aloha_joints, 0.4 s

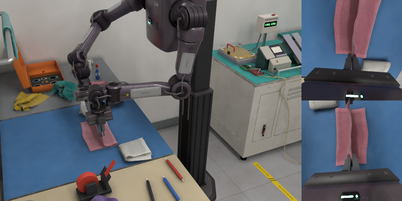R joints 52 38 -84 84 -53 -5 34, 445 -84 848, -3 42 -90, 100 0 -3, 4. L joints 4 -1 -18 89 5 -94 -78, 451 110 850, -3 0 -100, -100 0 3, 3. Torso joints 863. Base. Camera 754 1335 1744, -35 -79 -50, -91 41 -1
[0.064, -0.019, -0.310, 1.545, 0.096, -1.638, -1.354, 0.02, 0.904, 0.670, -1.461, 1.460, -0.926, -0.094, 0.602, 0.03, 0.863, 0.000, 0.000, 0.000]

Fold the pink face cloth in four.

[0.066, -0.020, -0.305, 1.542, 0.094, -1.640, -1.357, 0.00, 0.906, 0.666, -1.461, 1.453, -0.930, -0.091, 0.602, 0.00, 0.863, 0.000, 0.000, 0.000]
